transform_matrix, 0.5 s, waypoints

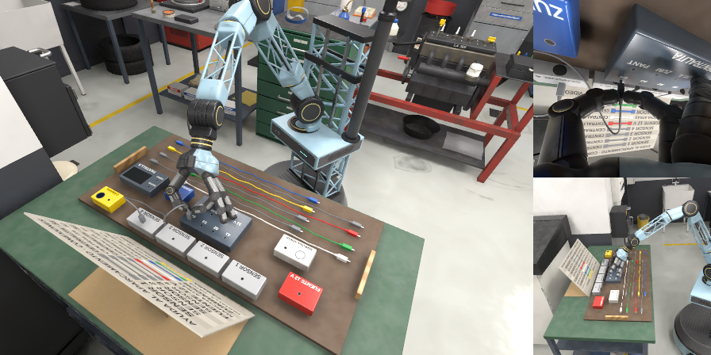R 786 350 71, 49 52 -70, -72 69 1, 4, tips 0 -16 158, 30 114 166, 0 11 161, -30 102 173. Base. Camera 933 887 704, -44 -58 -68, -82 56 5
matrix: -0.487 -0.721 0.493 0.786 -0.501 0.693 0.519 0.350 -0.716 0.005 -0.698 0.071; gripper: 0.004; thumb: 0.000 -0.016 0.158; index: 0.030 0.114 0.166; middle: 0.000 0.011 0.161; ring: -0.030 0.102 0.173
base: 0.000 0.000 0.000

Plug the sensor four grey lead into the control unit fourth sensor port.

matrix: -0.561 -0.700 0.443 0.781 -0.490 0.712 0.503 0.355 -0.667 0.065 -0.742 0.103; gripper: 0.000; thumb: 0.000 -0.001 0.149; index: 0.030 0.102 0.173; middle: 0.000 -0.012 0.145; ring: -0.030 0.094 0.176
